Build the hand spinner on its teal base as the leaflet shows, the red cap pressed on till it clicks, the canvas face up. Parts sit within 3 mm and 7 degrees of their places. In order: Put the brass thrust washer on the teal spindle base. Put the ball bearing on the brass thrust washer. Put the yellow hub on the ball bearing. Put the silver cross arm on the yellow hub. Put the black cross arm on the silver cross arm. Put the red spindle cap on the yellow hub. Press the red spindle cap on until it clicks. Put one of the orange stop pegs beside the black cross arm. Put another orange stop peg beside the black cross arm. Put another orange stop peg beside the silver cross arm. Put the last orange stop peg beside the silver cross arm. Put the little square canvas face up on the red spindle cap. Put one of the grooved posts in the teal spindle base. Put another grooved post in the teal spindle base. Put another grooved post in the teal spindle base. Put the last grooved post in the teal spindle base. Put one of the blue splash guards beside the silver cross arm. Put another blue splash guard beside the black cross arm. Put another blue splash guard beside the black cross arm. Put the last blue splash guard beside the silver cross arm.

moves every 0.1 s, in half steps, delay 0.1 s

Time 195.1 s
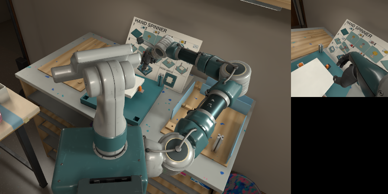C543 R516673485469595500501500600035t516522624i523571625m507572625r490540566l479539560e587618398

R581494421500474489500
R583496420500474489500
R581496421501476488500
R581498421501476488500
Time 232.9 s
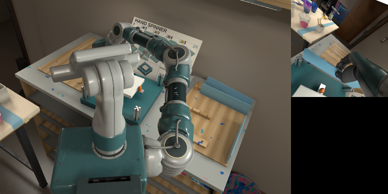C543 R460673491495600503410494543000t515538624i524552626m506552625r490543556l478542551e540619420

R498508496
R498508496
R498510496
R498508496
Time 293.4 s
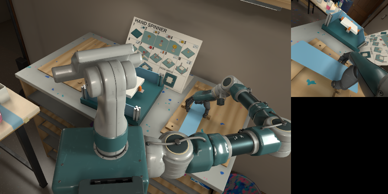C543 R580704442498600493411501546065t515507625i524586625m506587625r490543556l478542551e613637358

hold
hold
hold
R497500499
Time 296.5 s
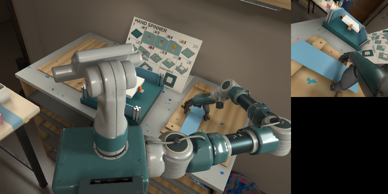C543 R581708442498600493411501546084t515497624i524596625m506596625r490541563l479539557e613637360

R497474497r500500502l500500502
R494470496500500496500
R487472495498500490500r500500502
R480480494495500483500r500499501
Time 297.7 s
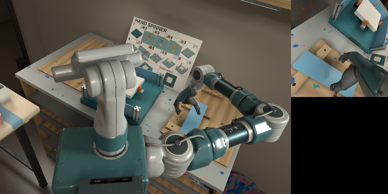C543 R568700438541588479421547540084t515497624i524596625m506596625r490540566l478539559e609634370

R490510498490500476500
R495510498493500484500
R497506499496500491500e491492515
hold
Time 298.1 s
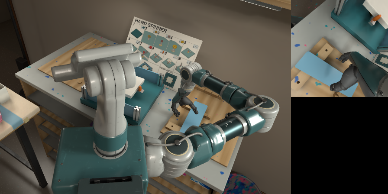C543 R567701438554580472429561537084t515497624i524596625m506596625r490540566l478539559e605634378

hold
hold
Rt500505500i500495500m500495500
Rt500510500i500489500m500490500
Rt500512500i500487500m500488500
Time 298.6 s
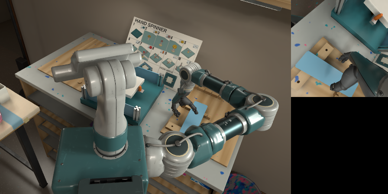C543 R567702438555579472430561536079t515500624i524594625m506594625r490540566l478539559e605633379

Rt500512500i500487500m500488500
Rt500511500i500488500m500488500
Rt500511500i500488500m500488500
Rt500510500i500488500m500488500
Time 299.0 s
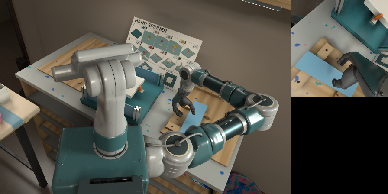C543 R567702438555579472430561536048t515514624i524577625m506578625r490540566l478539559e605633379

Rt500509500i500495500m500495500
Rt500504500i500496500m500495500
Rt500503500
Rt500501500i500499500m500499500
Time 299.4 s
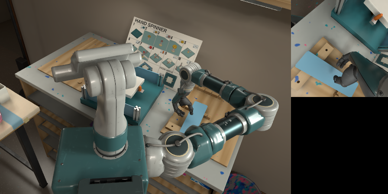C543 R567702438555579472430561536031t515523624i524569625m506569625r490540566l478539559e605633379

Rt501507498i500496499m500497499r500500499l501500499
R498502496499500498500t500501500i500499500m501500500r499500500l501500500
R500512496t500506499i500497500m500497499r500500499
R502522495t501510498i499496499m500495498r500500497l500500498
R505530496500498500500t500499500i500501500m500500501r500500501l500500501
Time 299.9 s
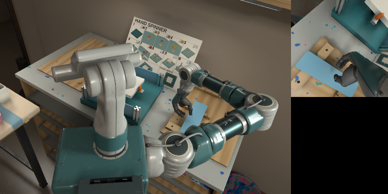C543 R567702438555579472430562536025t515527624i524566625m506567625r490540565l479539559e604633380

R508530494m500502501
R513520490t499493502r500500502
R519508487
R522504486
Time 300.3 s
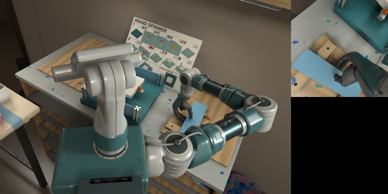C543 R569708437555579472430562535024t515527624i524567625m506565625r490540566l479539560e605634379

R520500487497500499500m500503501
R515494489496500495500m500504501
R508486492496500491500
R502480495494500487500m501503501
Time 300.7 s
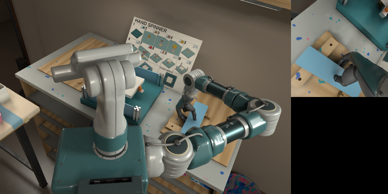C543 R573708435556578472430562535026t515526625i524567625m506566625r490540566l479539560e606635376

R499476498493500484500m501500500
R499478498489500481500m500499500
R498480496489502479500
R498484496492500482500
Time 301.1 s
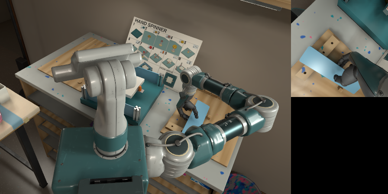C543 R574704434564570468437571531027t515526625i524567625m507568625r490540566l479539560e604633379

R501490497495500489500
hold
hold
hold
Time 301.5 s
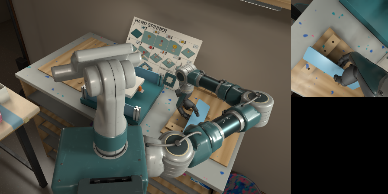C543 R575701434569563465444578528027t515526625i524567625m506568625r490540566l479539560e602633383

Rt500503500i500500501m500498500
Rt500506500i500501500m500495500
Rt500506500m500495500
Rt500506500m500500499
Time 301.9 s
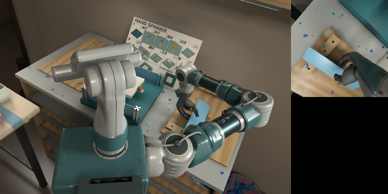C543 R575701434569563465444578528022t515530625i524568626m506565626r490540566l479539560e602633383

Rt500505500m500502500
Rt500505500m500502500
Rt500505500
Rt500505500
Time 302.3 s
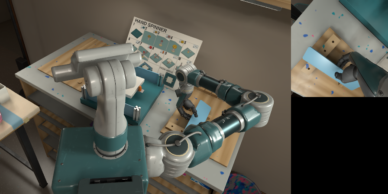C543 R575701434569563465444578528017t515536625i524568625m506567626r490540566l479539560e602633383

Rt500505500
Rt500505499
Rt500503498i500498500m500497499l500500499
Rt501507496i499496499m500495498r500500498l500500497
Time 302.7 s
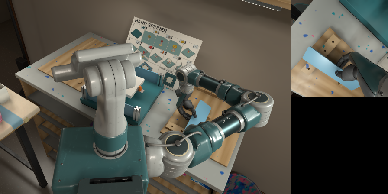C543 R575701434569563465444578528011t515542624i524568625m506567626r490540566l479539560e602633383

Rt501511495i499493498m500492497r500500497
Rt501511496r500500497l501500497
Rt501507497r500500497l501501498
Rr500500497l501501498
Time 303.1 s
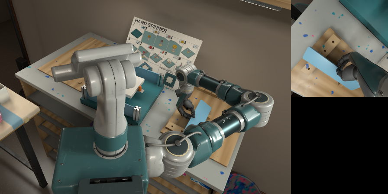C543 R575701434569563465444578528000t516548621i523564624m506563624r490540563l479539557e602633383

Rm499495498r500500497l500500498
R497492497501500502500r500500497l500500498
R498484496502500505500l500500498
R499474498507500510500r500501497l500501498
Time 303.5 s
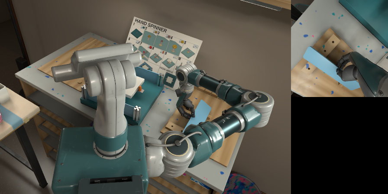C543 R575701434569564465443577528000t516548621i523564624m506562624r490540560l479540554e603633383

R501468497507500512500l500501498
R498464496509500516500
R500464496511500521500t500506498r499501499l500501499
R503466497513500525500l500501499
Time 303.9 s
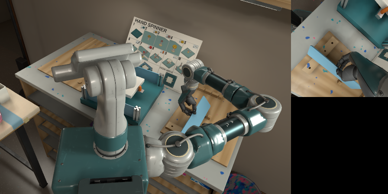C543 R575695434562572469435569533000t516547621i523564624m506562624r491541557l479541552e606632377

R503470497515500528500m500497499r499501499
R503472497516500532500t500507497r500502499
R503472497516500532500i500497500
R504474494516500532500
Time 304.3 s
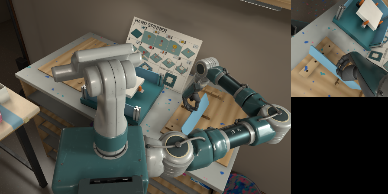C543 R575690434547585477424552538000t516547622i523564624m506562624r490542556l478542551e610633367

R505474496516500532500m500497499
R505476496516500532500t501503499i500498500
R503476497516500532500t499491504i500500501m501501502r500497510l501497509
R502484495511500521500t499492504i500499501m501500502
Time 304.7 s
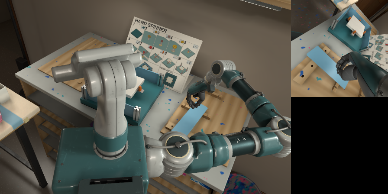C543 R575684434522597489413525543000t516551620i523562624m506559623r490543556l478542551e614635356

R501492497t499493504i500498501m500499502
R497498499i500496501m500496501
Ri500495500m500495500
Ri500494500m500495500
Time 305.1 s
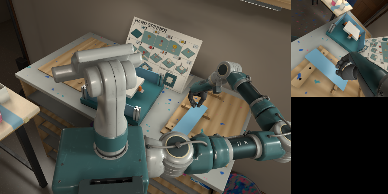C543 R575683434516598492412518544000t515543625i523559626m506558626r490540566l479539560e614635353

R498498496i500493500m500494500
R497502499499500498500t500491500i500503500m500504500
R492508501498502495500t500486500i500511500m500511500
R485518505494506487500t500485499i500514499m500514499
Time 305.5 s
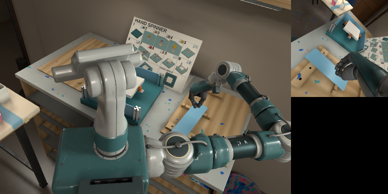C543 R575683434517598492412519544001t515539625i523555626m506555625r490540566l479539560e614635353

R475530509489508479500i500509500
R469542514484510474500t500495500m500504500
R464550518483512470500i500501500
R464552518482512469500
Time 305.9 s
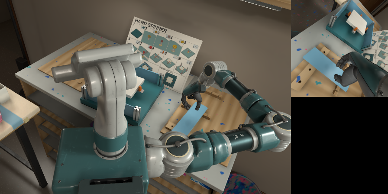C543 R571691436531593481419536547025t515527624i523567626m506567625r490540566l479539560e612634361

R465550515482512469500
R470548511484512474500
R477542508487510480500
R486538504492506486500
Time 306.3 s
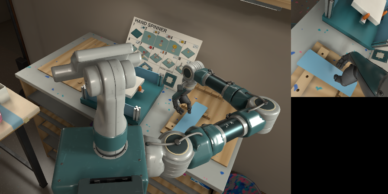C543 R565701439547582467433557548026t515526625i523567626m506567625r490540566l479539560e606634378

R496536500
R500530496e498504505
R502522495e501502502
R498512496e499502503
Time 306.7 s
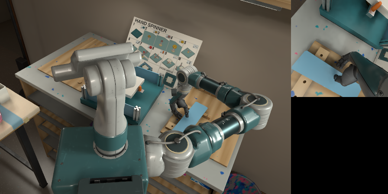C543 R565708440550579464437561547025t515526625i523567626m506567625r490540566l479539560e603636382

R501508497e500504500
Rm500504501e498504501
R502506495497500499500
Rm500506502
Ri501503500
R504504494500500500500t500497500i501506500m500511502
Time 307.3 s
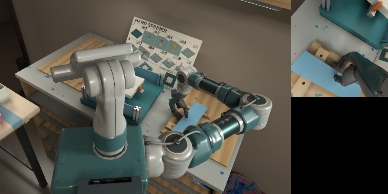C543 R564708440549579464436561547023t515526625i523566625m506564624r490540566l479539560e603636383

R506500493501500502500i501507501m500512502
R508498492502500505500i501507501m500513502
R508496492505500507500i500506501m500511502
R508498492505500507500
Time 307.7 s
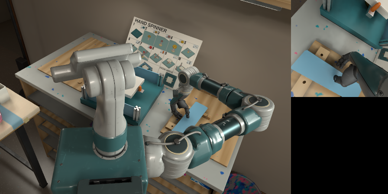C543 R565708439547581465435559548031t515524625i524570625m506570625r490540566l479539560e604636381

R508502492505500507500m500506501
R506504493505500507500m500504501
Ri500501500m500503501
Rm500502501
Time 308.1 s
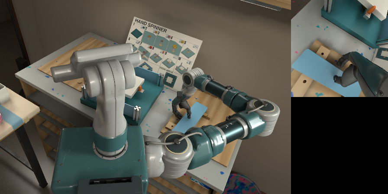C543 R566708439543584469432553550035t515524625i524573626m506574626r490540566l479539560e606636376

R501504497i501500500m500501501
Rm500500501
R504502498i500500501
R508500499497500497500m500500501
R511498500496500495500i499500500
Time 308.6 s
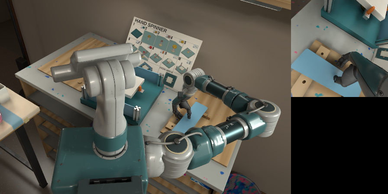C543 R566708439542585469431552551034t515523625i524572625m506573626r490540566l479539560e606636376

R513498499
R511498495m500499500
R509498492i500499500
R507498490m500499499
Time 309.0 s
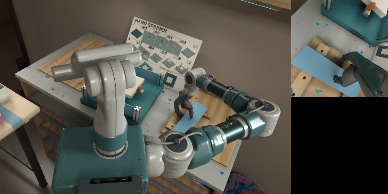C543 R569708439544584468432554550033t515523625i523571625m506572626r490540566l479539560e607636376

R507498490m500499499
R507498490
R507498490
R508498492
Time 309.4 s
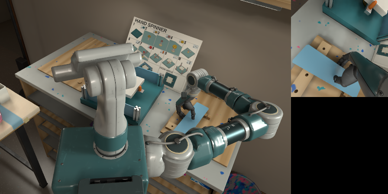C543 R571708437544584468432554550033t515523625i524571626m506571625r490540566l479539560e608636374

R508500492
R506500493i500499500
hold
hold
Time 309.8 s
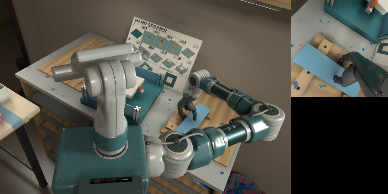C543 R573708436544584468432554550032t515523625i524571626m506571625r490540566l479539560e608636372

hold
R497496499498500496500
R497494499498502495500
R497492499494504492500
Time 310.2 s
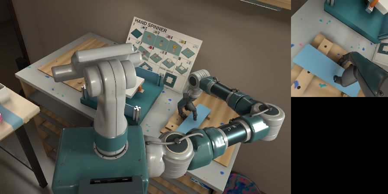C543 R573707436545583467433556549032t515523625i524570626m506571625r490540566l479539560e608636372

R497492499490504487500
R496490500488502483500
R494490501487500481500i500500499
R495488498486500482500
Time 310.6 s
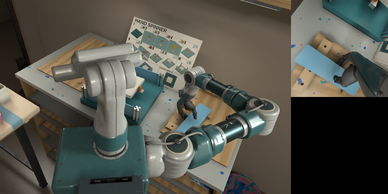C543 R573706436552576461440565547032t515523625i524570626m506571625r490540566l479539560e606636377

R495488498486500482500
R497486499489500485500e480488529
R499482498492500486500i500499500
R502478495494500492500
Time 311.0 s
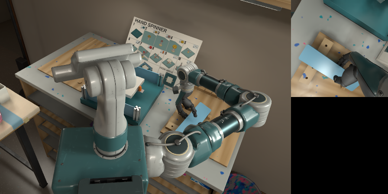C543 R573703436560565454448576540032t515523625i524571625m506571625r490540566l479539560e602634384

R505478491
R505482491501500502500
R506484493i500499501
R502490495
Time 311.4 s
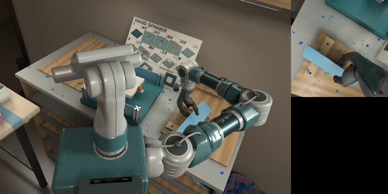C543 R574699435561564453450577539032t515523625i524571625m506571625r490540566l479539560e602633384

hold
hold
Ri500500499
R499498498503500501500t500503500i500495499m500497500
R499498498503500503500t500506500i500493500m500495500
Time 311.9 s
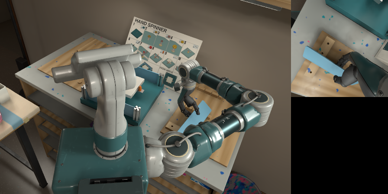C543 R574698435561564453450577539032t515523625i524570626m506571625r490540566l479539560e602633383

R500496496504500505500i500495500m500495500
R504492494507498510500t500505500i500495500m500495500
R508490492510496513500t500501500i500498500m500499500
R510488489512498517500t500504498i499496499m500499499r500500499l500500499
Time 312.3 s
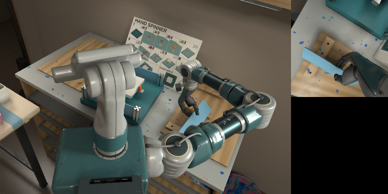C543 R575698435560566455447575541022t515529625i524565626m506566625r490540566l479539560e604633380

R510488487515498520500t501509497i499495498m500497498r500500497l500500497
R511488486515500520500t501514495i499493497m500494497l501500497
R511488486515500520500t501511497r500500497
R512490488513500520500i500496499m500496499r500500497l501501497
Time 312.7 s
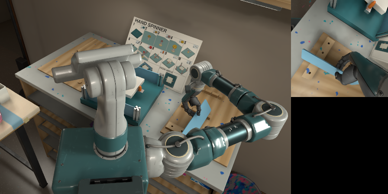C543 R577696433550579464437562547008t516538622i523559624m506562623r490540563l479539557e609634370

R511492486515500520500
R511492486514500518500t500503499i499496499r500500497
R511492486512500517500m499498500r500501497l500500498
R510496489511500515500t500502500i500497500l500500498
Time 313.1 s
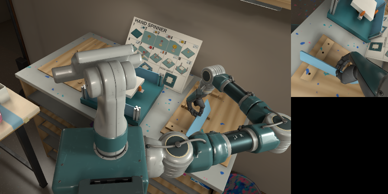C543 R579695431539588472430548552002t516542621i523557624m506559623r490540561l479540555e613635359

R507502490508500509500t500500501i500498500m500499500r500501498l500500498
R502506490504500505500t500498501i500499501m500500501r500501498l500501498
R501508493502500504500t500498501
Rt500498501i500500501m500501501r499501500l500501500
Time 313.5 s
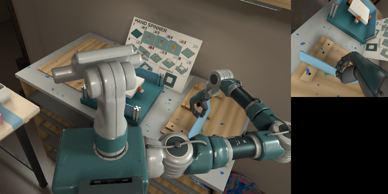C543 R581695429531592478426538555002t515540622i523556624m506559623r490541558l479540553e614636353

R498500496t500497501r499501502l500500502
Rt500496501i501504500m500501501r500500503l500499503
Rt500494501i501505500m500503501r500499509l501498507
Rt500495501
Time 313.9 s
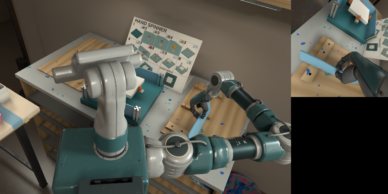C543 R581696429530593478425537555006t515537623i523557625m506560624r490542559l478541553e614636352

Rr500499505
hold
hold
R498500496500496500500
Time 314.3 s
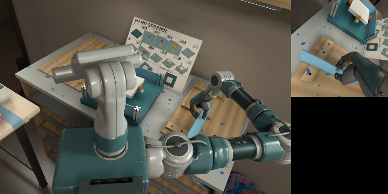C543 R581696429530593478425537555015t515532624i524562625m506562625r490540566l479539559e614636352

R498502495500494500500
R498502495
R498500495500498500500
hold
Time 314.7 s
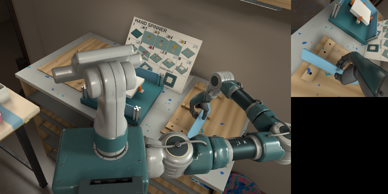C543 R581696428530593479424537553015t515532624i524562625m506562625r490540566l479539559e614637352

hold
Rt500503500i500497500m500497500
Rt500505500i500496500m500495500
Ri500496500
Rt500504500i500495500m500495500
